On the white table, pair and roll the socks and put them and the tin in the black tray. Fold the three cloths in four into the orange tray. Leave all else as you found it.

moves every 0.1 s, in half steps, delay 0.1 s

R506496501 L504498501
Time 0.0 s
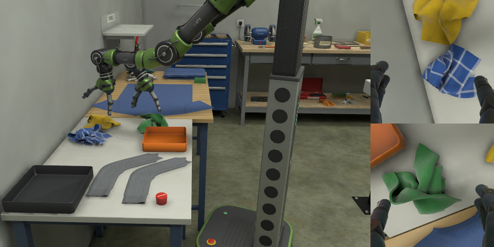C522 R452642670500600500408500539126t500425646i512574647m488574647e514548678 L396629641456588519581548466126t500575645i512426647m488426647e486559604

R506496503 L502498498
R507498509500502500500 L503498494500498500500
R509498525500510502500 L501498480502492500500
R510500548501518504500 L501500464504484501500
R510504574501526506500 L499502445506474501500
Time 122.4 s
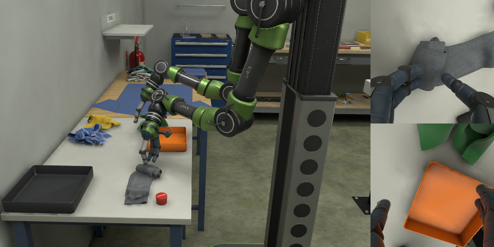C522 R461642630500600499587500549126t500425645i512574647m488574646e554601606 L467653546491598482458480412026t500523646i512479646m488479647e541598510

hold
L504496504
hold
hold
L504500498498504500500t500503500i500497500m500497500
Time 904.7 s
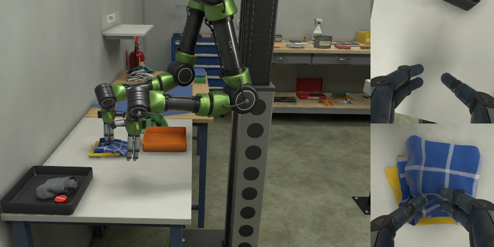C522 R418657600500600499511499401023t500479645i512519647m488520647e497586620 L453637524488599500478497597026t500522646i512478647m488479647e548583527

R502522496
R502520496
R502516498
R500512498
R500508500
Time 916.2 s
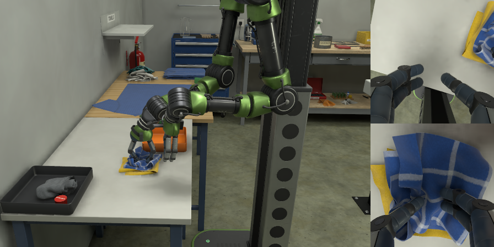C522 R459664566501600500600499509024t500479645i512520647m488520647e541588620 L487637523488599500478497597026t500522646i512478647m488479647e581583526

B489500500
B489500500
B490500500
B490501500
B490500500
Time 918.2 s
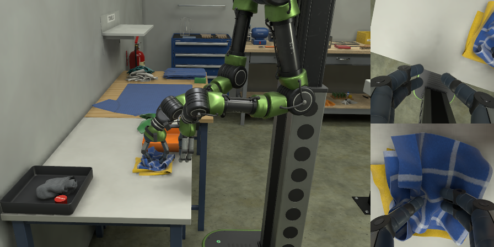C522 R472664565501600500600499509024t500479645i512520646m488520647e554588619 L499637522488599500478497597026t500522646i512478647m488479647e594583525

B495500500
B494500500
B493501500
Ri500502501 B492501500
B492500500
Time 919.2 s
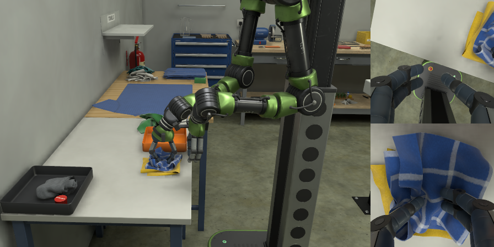C522 R480664564501600500600499509024t500479645i512520647m488520646e562588619 L508637522488599500478497597026t500522646i512478647m488479647e602583525

Rm500501501 B489500500
B489500500
Rt500500501 B489501500
B489500500
B490500500
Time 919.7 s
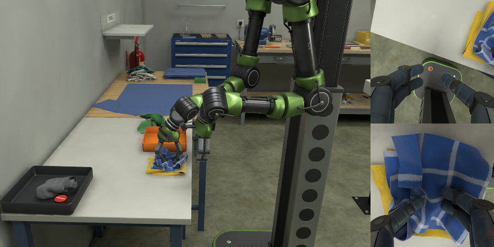C522 R486664564501600500600499509024t500479646i512520647m488520647e568588618 L513637521488599500478497597026t500522646i512478647m488479647e608583524

B490500500
B491501500
B491501500
Rt500500499 B492500500
B492500500
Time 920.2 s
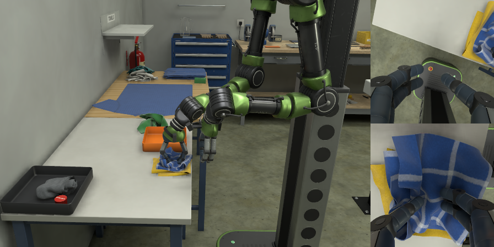C522 R491664564501600500600499509024t500479646i512520647m488520647e574588618 L519637521488599500478497597026t500522646i512478647m488479647e614583524

B493500500
B494501499
B495500500
B496500500
B497500500
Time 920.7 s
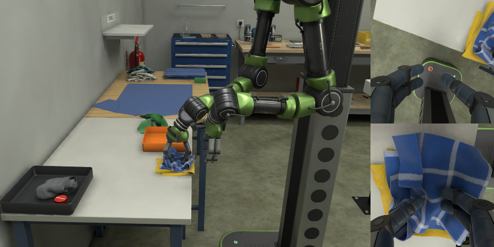C522 R494664564501600500600499509024t500479645i512520647m488520647e576588618 L522637521488599500478497597026t500522646i512478647m488479647e616583524

hold
B499500500
Rm500502500 B493500500
B481501500
Rt500501500 B473501500
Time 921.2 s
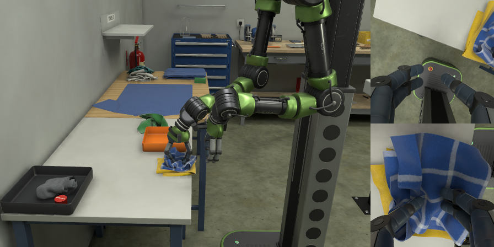C522 R497664563501600500600499509024t500478645i512520647m488520646e581588618 L524638521488599500478497597026t500522646i512478647m488479647e621583524

B475501500
hold
Ri500502500m500501500
Ri500500499m500499500
Rt500499500i500499499
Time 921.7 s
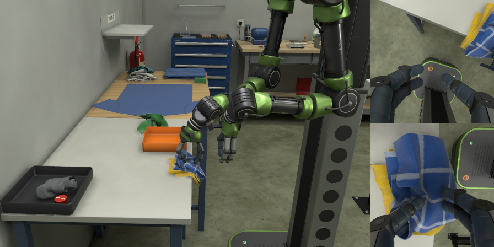C522 R505664563501600500600499509025t500480645i512522647m488521647e587588617 L533637520487599500478497597026t500522646i512478647m488479647e627584523

Ri500498500
Rt500497501m500499500
Ri500497500m500499500
Rt500498501i500497500
hold
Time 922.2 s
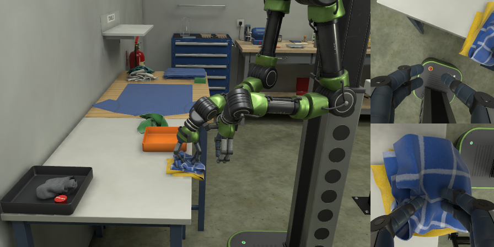C522 R505664563501600500600499509024t500479645i512520647m488520647e587588617 L533637520487599500478497597026t500522646i512478647m488479647e627583523

hold
hold
hold
R502498500i500499499
hold
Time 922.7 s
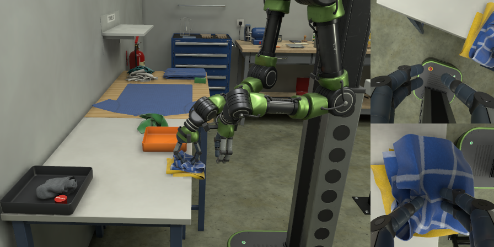C522 R504664563501600500600499509024t500479646i512520647m488520647e587588617 L532637520488599500478497597026t500522646i512478647m488479647e627583523

hold
hold
hold
Rt500499500i500501500m500501500
R502498502t500489500i500511500m500509500
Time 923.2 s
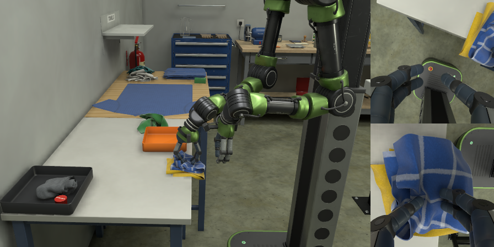C522 R504664563501600500600499509024t500479646i512519646m488520647e587588617 L532637520488599500478497597026t500522646i512478647m488479647e627583523

R502494502t500478500i500522500m500518500
R502486502t500467498i500533499m500525500
R502476500t500464496i500527499m500524500
R502464500t500471495i500514500
R504458500500500504500t500492499i500503500
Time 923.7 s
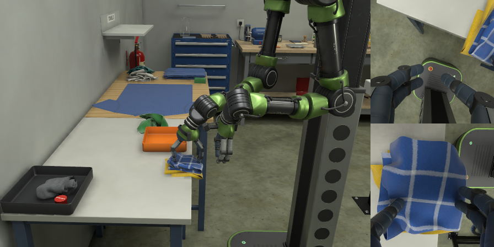C522 R504661563501600500600499509088t500443644i512550646m488545647e587588618 L532637520488599500478497597026t500522646i512478647m488479647e627583523

R510460502500502508500t500507502i500499501
R516466502500502514500t500512504
R522470502500502522500t500509502
R526474500499502528500
R530478499499504530500
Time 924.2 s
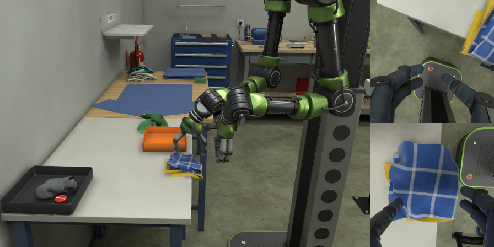C522 R507654563492600500599508508087t500447645i512551647m488550647e592589621 L532637520488599500478497597026t500522646i512478647m488479647e627583523

R530482499499504530500t500501500
R530482499501504532500
R530484499501504532500
R536490499501504532500
R542498499499504534500
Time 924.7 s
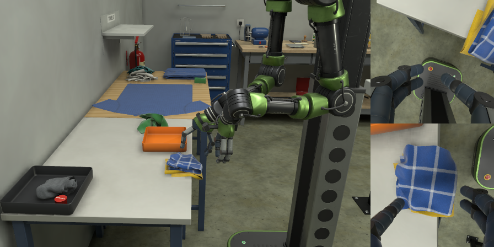C522 R512650563469595501595531505086t500448645i512551647m488550647e600589629 L532637520488599500478497597026t500522646i512478647m488479647e627583523

R550508499499504534500
R558518501499504536500
R562524501499504536500
R562526499497502536500
R562526499497502536500
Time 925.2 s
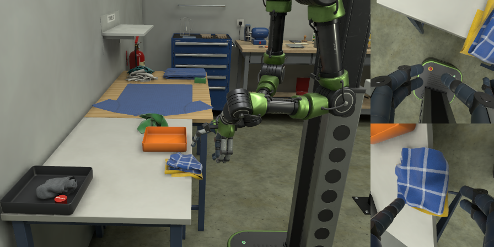C522 R523652563446584501584554502085t500448645i512551647m488551647e603588636 L532637520488599500478497597026t500522646i512478647m488479647e627583523

R560526499497502536500
R554530499499502534500
R546534499499502532500
R534540499498502526500
R524544498498502522500
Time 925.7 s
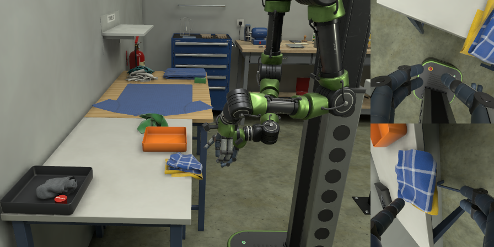C522 R535659563425566501566575499085t500448645i512551647m488551647e599589634 L532637520488599500478497597026t500522646i512478647m488479647e627583523

R514544500500502518500
R510540500500500514500
R506528500500500510500
R504516500500500506500
hold
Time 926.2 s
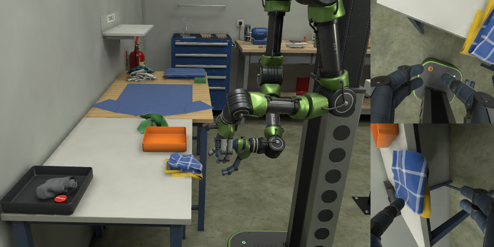C522 R536666563418557501557582499085t500448645i512551647m488551647e598589623 L532637520488599500478497597026t500522646i512478647m488479647e627583523

hold
R500502502
hold
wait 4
R498502500
R490506500
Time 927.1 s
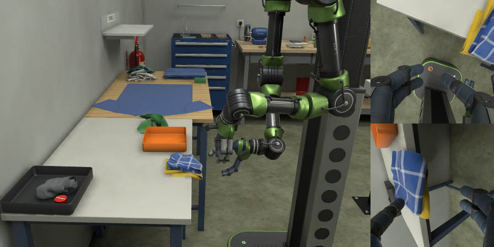C522 R536667563418557501557582499085t500448645i512551647m488551647e598589623 L532637520488599500478497597026t500522646i512478647m488479647e627583523

R480512500
R470514503
R462514503
R456510501
R452506503502500500500
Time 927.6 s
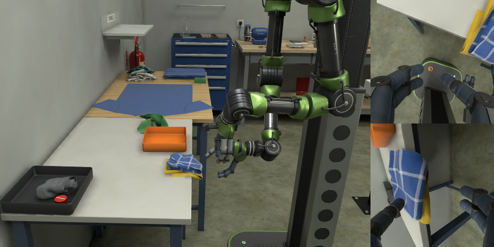C522 R532669563418557501557582499085t500448645i512551647m488551647e597589620 L532637520488599500478497597026t500522646i512478647m488479647e627583523

R450502501
R450500501
R448500501
R450500503
R454498503
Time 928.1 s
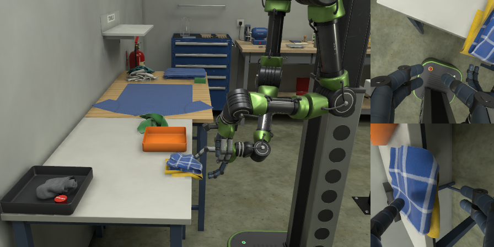C522 R520670563418557502557582500085t500448645i512551647m488551647e594588616 L532637520488599500478497597026t500522646i512478647m488479647e627583523

R460498501
R472498503
R484500500
hold
hold
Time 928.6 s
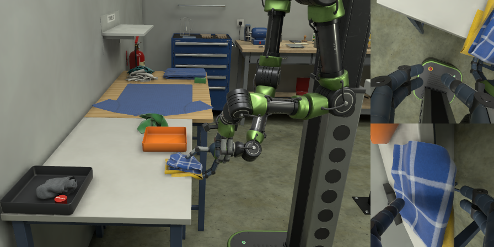C522 R513670563418557502557582500085t500448645i512551647m488551647e592588614 L532637520488599500478497597026t500522646i512478647m488479647e627583523

hold
R502498502498500500500t500505500i500496500m500496500
R502496502m500495500
Rt500505500i500495500
Rt500505500i500495500m500495500
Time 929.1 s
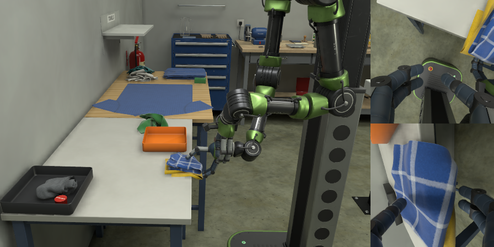C522 R513670563418557501557582499077t500453645i512547647m488547647e593588614 L532637520488599500478497597026t500522646i512478647m488479647e627583523

Rt500505500i500495500m500495500
R502498500t500505500i500495500m500495500
Rt500505500i500495500m500495500
Rt500505500i500495500m500495500
R500498502t500505500i500495500m500495500
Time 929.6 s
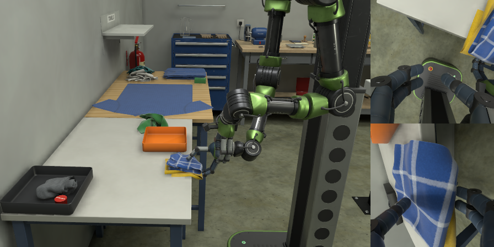C522 R513670563418557501557582499065t500459645i512541647m488541647e593588615 L532637520488599500478497597026t500522646i512478647m488479647e627583523

Rt500505500i500495500m500495500
R500496502t500505500i500495500m500495500
Rt500505500i500495500m500495500
Rt500505500i500495500m500495500
R502498500t500505500i500495500m500495500
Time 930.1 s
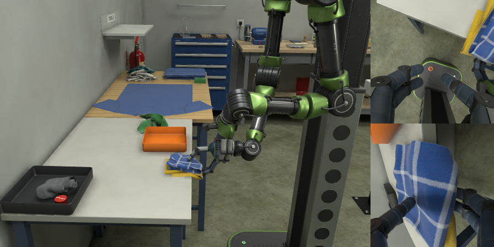C522 R513669563418557501557582499051t500466645i512534647m488534647e593588615 L532637520488599500478497597026t500522646i512478647m488479647e627583523

Rt500505500i500495500m500495500
R502498500t500505500i500494500m500495500
Rt500505500i500494500m500495500
Rt500505500i500494500m500494500
Rt500505500i500494500m500494500
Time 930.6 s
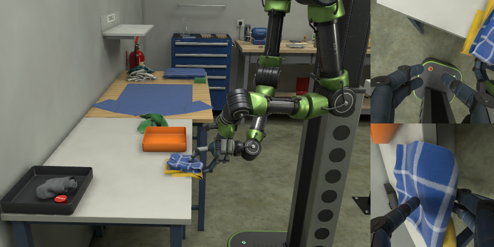C522 R513669563418557501557582499036t500474645i512526647m488526647e593588615 L532637520488599500478497597026t500522646i512478647m488479647e627583523

Rt500505500i500494500m500494500
Rt500505500i500494500m500494500
Rt500505500i500494500m500494500
Rt500505500i500494500m500494500
Rt500506500i500493500m500494500
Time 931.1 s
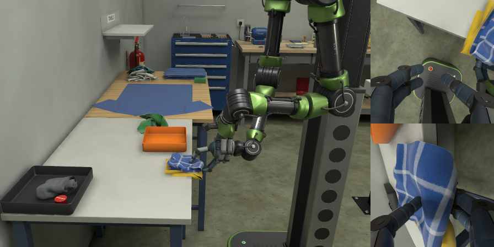C522 R513669563418557501557582499023t500479646i512519647m488519647e593588615 L532637520488599500478497597026t500522646i512478647m488479647e627583523

Rt500506499i500493499m500493499
Rt500507499i500492499m500493499
Rt500501499i500493499m500493499
Rt500501499i500493499m500493499
Ri500493499m500493499
Ri500493499m500493499
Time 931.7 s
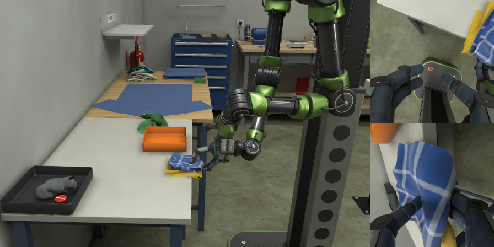C522 R513669563418557501557582499017t500479646i512513647m488513648e593588615 L532637520488599500478497597026t500522646i512478647m488479647e627583523

Rt500502499i500493499m500493499
Ri500492499m500492499
Ri500492499m500492499
Rt500502500i500492499m500492499
Rt500502499i500497498m500491498
Rt500509497i500492496m500492496
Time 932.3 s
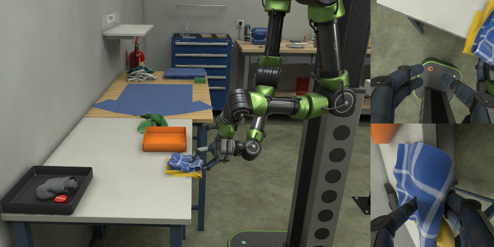C522 R513669563418557501557582499015t500476647i512508648m488507648e593588615 L532637520488599500478497597026t500522646i512478647m488479647e627583523

Rt500520492i500484492m500485492
Rt500529487i500477488m500479488
Rt500530486i500476487m500479488
Rt500528487
Ri500479489
